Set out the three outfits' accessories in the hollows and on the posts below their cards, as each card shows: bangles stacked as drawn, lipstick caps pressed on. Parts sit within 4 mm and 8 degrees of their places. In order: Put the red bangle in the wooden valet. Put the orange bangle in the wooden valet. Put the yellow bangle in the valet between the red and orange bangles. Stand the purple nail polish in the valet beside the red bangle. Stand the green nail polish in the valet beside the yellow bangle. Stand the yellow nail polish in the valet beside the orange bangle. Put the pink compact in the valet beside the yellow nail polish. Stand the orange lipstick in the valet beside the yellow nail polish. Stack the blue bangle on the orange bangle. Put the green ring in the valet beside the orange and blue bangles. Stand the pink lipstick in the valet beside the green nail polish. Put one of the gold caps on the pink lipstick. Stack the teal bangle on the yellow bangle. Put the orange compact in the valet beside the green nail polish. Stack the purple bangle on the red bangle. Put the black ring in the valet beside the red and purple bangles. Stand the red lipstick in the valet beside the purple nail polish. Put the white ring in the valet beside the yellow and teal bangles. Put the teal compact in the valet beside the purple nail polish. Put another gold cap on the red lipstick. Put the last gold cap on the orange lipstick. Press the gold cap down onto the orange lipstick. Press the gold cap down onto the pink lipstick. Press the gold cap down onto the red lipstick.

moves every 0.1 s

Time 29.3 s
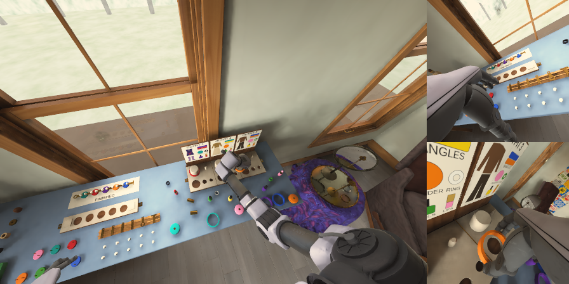C554 R544709354500600500586500551066t515506625i524586625m505586626r488543556l472540551e555658265 L379672228500600500558500419096t515512623i526395624m505394625r484394622l460398603e428639135

R519496547500487500500
R518499545500487500500
R514504535501490500500
R510507523501494500500
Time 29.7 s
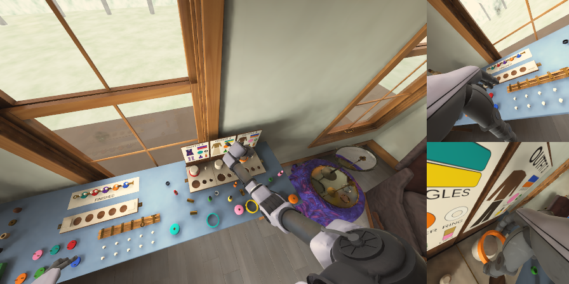C554 R551710371500600500577500564066t515506625i524586625m505586626r488543556l472540551e559653277 L379672228500600500558500419096t515512623i526395624m505394625r484394622l460398603e428639135

R504506510
R501502503500499500500
hold
R500500500
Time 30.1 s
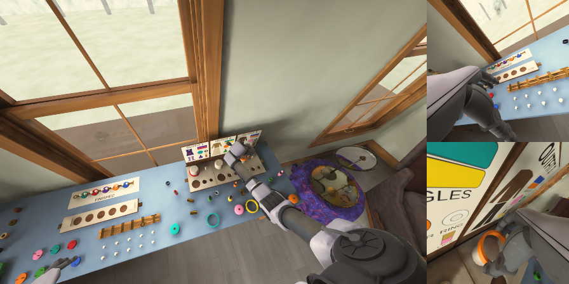C554 R552711372500600499576501565066t515506625i524586625m505586626r488543556l472540551e559652279 L379672228500600500558500419096t515512623i526395624m505394625r484394622l460398603e428639135

R500502500
R500511500501500500500
R499520500
R500526499
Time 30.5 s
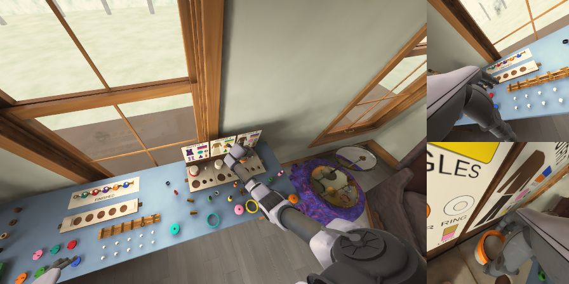C554 R551716372500600500576500565066t515506625i524586625m505586626r488543556l472540551e558652279 L379672228500600500558500419096t515512623i526395624m505394625r484394622l460398603e428639135

R499525500
R500519500
R500512500
R500505500
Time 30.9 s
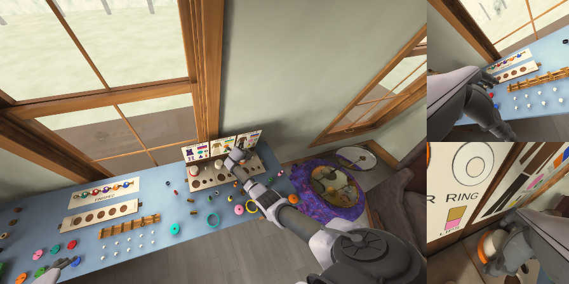C554 R551723373500600500576500565066t515506625i524586625m505586626r488543556l472540551e556651281 L379672228500600500558500419096t515512623i526395624m505394625r484394622l460398603e428639135

hold
hold
hold
R500501500t500506500i500497500m500497500
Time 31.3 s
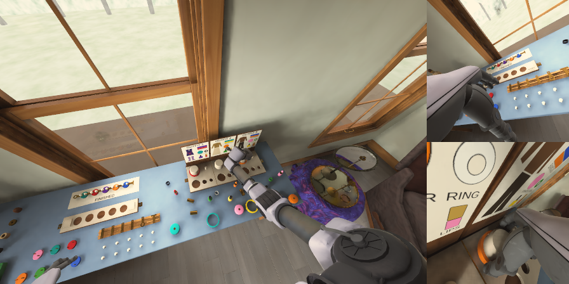C554 R551724372500600500576500565066t515506625i524586625m505586626r488543556l472540551e555651281 L379672228500600500558500419096t515512623i526395624m505394625r484394622l460398603e428639135

Rt499500500i500499500m500499500
Rt500499500i500501500m500501500
hold
R500499500t501500500i500502500m500501500
R500496500i500501500
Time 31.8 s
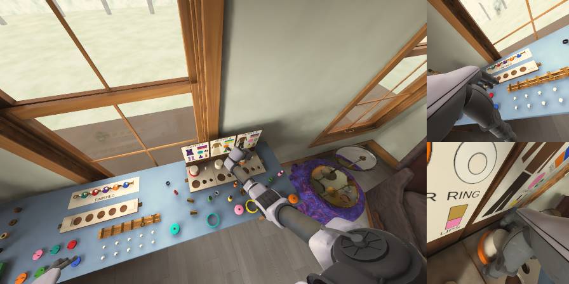C554 R551724373500600500576500565069t515503624i524588625m505588626r488543556l472540551e555651281 L379672228500600500558500419096t515512623i526395624m505394625r484394622l460398603e428639135

R501487498t500497500i500504500m500504500
R501477495500499500500t500493500i501507500m500508500r500498504l500499503
R501471488500497500500t500494500r500497506l500499504
R502472479499496500500t500498500r500497507l500499504
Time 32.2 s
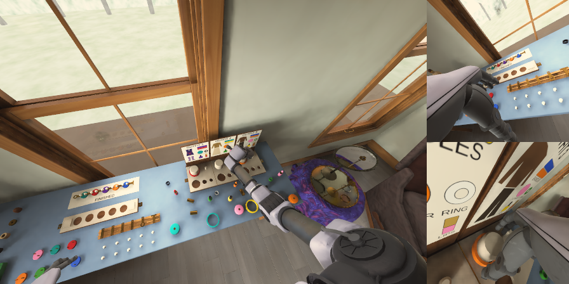C554 R552715370500600501574500567082t515498624i525594625m505595626r488541560l472539553e560653276 L379672228500600500558500419096t515512623i526395624m505394625r484394622l460398603e428639135

R503477469499495500500r500499505l500499505
R503483460500494500500r500500504
R504492451500492500500l500499503
R504500446500492500500l500499502
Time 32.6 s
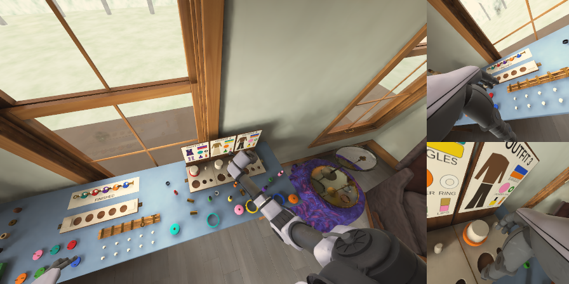C554 R553708354500600501568500573082t515498624i525595625m505596626r489540565l473538558e570659261 L379672228500600500558500419096t515512623i526395624m505394625r484394622l460398603e428639135

R505505446499491500500
R504508446499491500500
R505511445499491500500
R504513445500491500500
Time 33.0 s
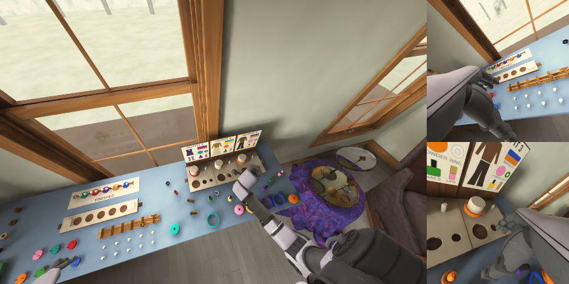C554 R554711332500600500558500581082t515498624i525595625m505596626r489540566l473537559e578661238 L379672228500600500558500419096t515512623i526395624m505394625r484394622l460398603e428639135

R505513446500491500500
R505513446500491501500
R505514446500492501500
R504515448500493500500
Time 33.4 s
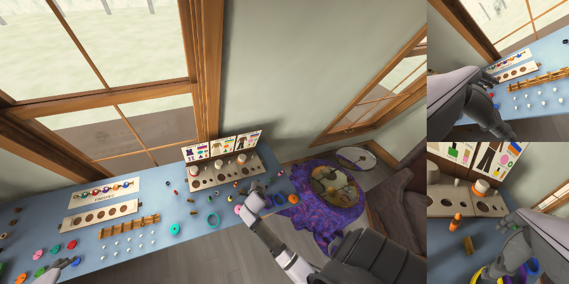C554 R556716309500600500548500588082t515498624i525595625m505596626r489540566l473537559e582656215 L379672228500600500558500419096t515512623i526395624m505394625r484394622l460398603e428639135

R503515458500495500500
R502514472500496500500
R501509485
R500504495
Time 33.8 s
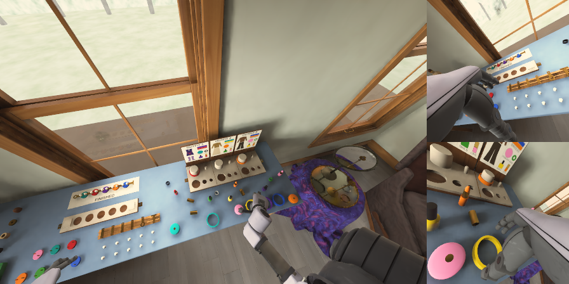C554 R557721296500600501542499591082t515498624i525595625m505596626r489540566l473537559e582651203 L379672228500600500558500419096t515512623i526395624m505394625r484394622l460398603e428639135

R500501500499500501500
hold
hold
R500509500
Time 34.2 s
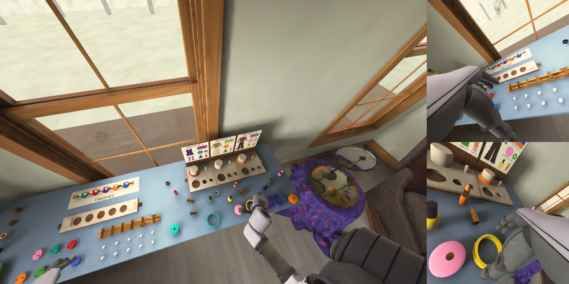C554 R557721296500600500542500591082t515498624i525595625m505596626r489540566l473537559e582651203 L379672228500600500558500419096t515512623i526395624m505394625r484394622l460398603e428639135

R499517500t500502500i500498500m500499500
R500516500t500505500i500495500m500496500
R500510500t500505500
Rt500505500i500495500m500496500
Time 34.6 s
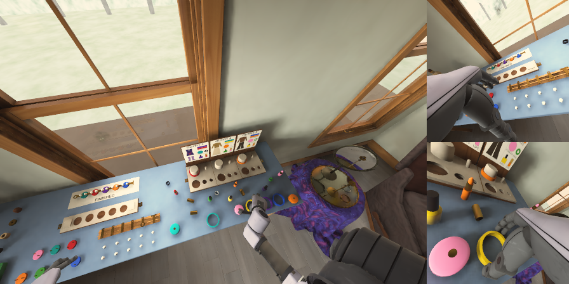C554 R557727296500600500542500591074t515502624i525591625m505593626r489540566l473537559e582652205 L379672228500600500558500419096t515512623i526395624m505394625r484394622l460398603e428639135

Rt500504500i500495500m500495500
Rt500505500i500495500m500495500
Rt500499500i500499500m500495500
Rt500499500m500495500
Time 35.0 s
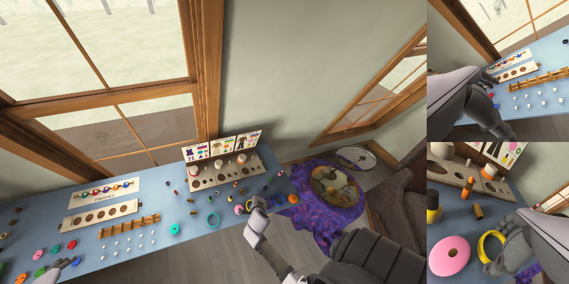C554 R557727296500600500542500591068t515504624i524588625m505588626r489540566l473537559e582652205 L379672228500600500558500419096t515512623i526395624m505394625r484394622l460398603e428639135

Rt500504500i500498500m500499499
Rt500510500i500496500m500499499r500500499l500500499
Rt500515500i500494500m500497499r500500497l500500497
Rt501513500m500495500
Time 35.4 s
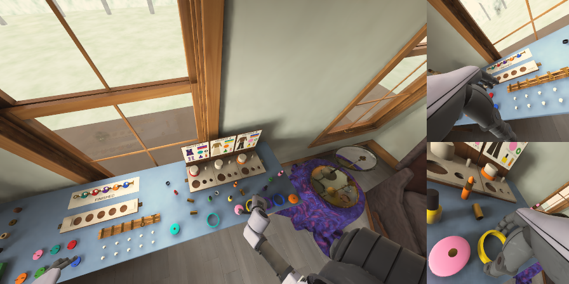C554 R557727296500600500542500591066t515506624i524587625m505587625r489540564l473538558e582652205 L379672228500600500558500419096t515512623i526395624m505394625r484394622l460398603e428639135

Ri499493500m500494500r500500497l500500497
R500498500r500500497l500500498
R499488501l500500498
R497477504500501500500r500500497l500500498
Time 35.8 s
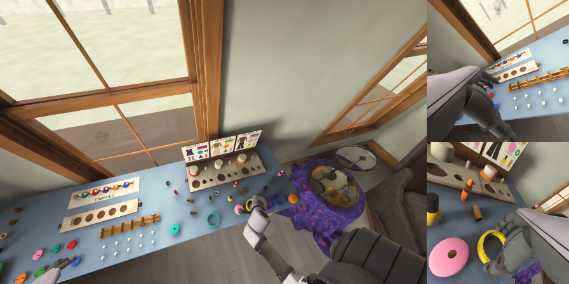C554 R557724296500600500542500591066t515506624i524587625m505587625r489540560l473538555e582652204 L379672228500600500558500419096t515512623i526395624m505394625r484394622l460398603e428639135

R492469511500503500500
R486468519500504500500r500501497l500501498
R479471528500505500500
R474475536500506499500
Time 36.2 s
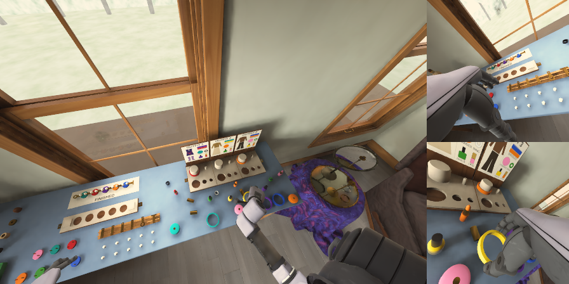C554 R550712305500600500548500588066t515506624i524587625m505587625r488541557l473538552e576655208 L379672228500600500558500419096t515512623i526395624m505394625r484394622l460398603e428639135

R470482541500506499500r500501499l500501499
R467488544500507500500
R466493546500507500500
R467497546500507500500r500501499l500501499
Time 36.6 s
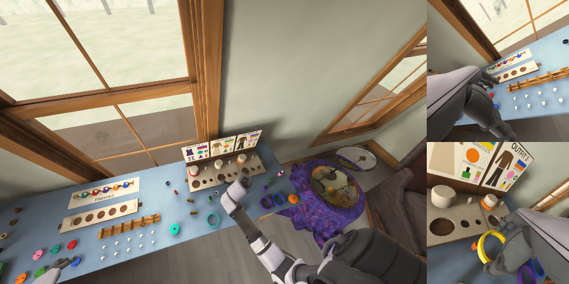C554 R537708324500600500556500583066t515506624i524587625m505587625r488542556l472539552e561661227 L379672228500600500558500419096t515512623i526395624m505394625r484394622l460398603e428639135

R468499546500507500500
R467500546501507500500
R467500546501507500500
R466501546500507500500
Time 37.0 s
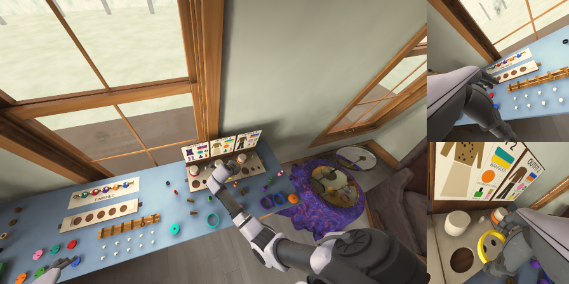C554 R524708343500600500565500576066t515506624i524587625m505587625r488543556l472540551e548660248 L379672228500600500558500419096t515512623i526395624m505394625r484394622l460398603e428639135

R467502546500507500500
R469504544500506500500
R475506535500504500500
R482508524501503500500
